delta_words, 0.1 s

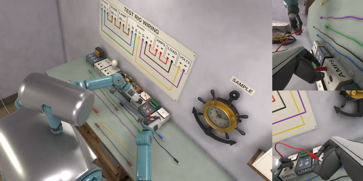R 212 1008 726, -24 51 83, 96 0 28, 0, tips 17 35 106, 19 57 108, 6 44 65. L 157 1065 895, 47 81 36, -66 5 75, 10, tips 13 -30 124, 16 -66 125, 7 -44 69. Base. Camera 1136, 10 73 67, 99 -13 0

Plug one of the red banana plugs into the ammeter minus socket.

R right 0 tipaway 0 close 1t500503499i501497498m500500500 L left 1 open 1t501501500i499500500m500500503 B500500500
